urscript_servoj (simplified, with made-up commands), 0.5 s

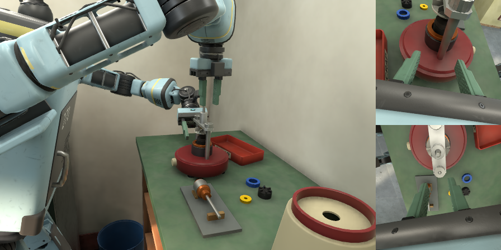R joints 132 9 -107 80 -61 84 144, 479 -10 235, 0 -1 -100, 98 20 0, 33. L joints 76 48 -72 91 -51 57 -75, 486 119 83, -7 -88 -47, -100 8 -1, 60. Torso joints 490. Base. Camera 221 -726 399, 25 92 -30, 97 -25 3
right: servoj([2.3019, 0.1591, -1.8678, 1.3965, -1.0652, 1.4697, 2.5102])
right: rq_move(179)
left: servoj([1.3269, 0.8306, -1.2521, 1.5808, -0.8823, 0.9953, -1.3018])
left: rq_move(116)
set_torso([0.490])
set_base([0.000, 0.000, 0.0000])

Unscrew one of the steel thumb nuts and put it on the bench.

right: servoj([2.3101, 0.1046, -1.8744, 1.3485, -1.0407, 1.4670, 2.6537])
set_base([0.000, 0.000, 0.0001])
